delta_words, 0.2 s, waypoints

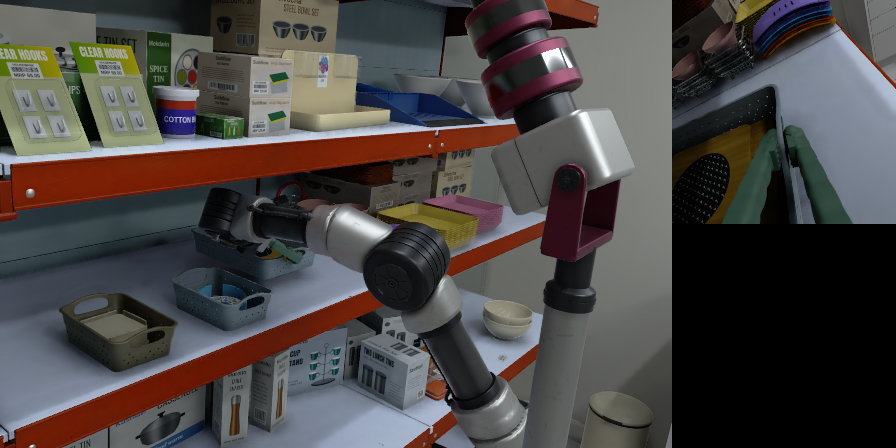R -57 408 1257, 43 49 76, 74 29 -60, 0. Camera 1691, 2 26 97, 100 -8 0

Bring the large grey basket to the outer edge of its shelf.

R right 43 up 2 near 22 tipaway 0 close 1
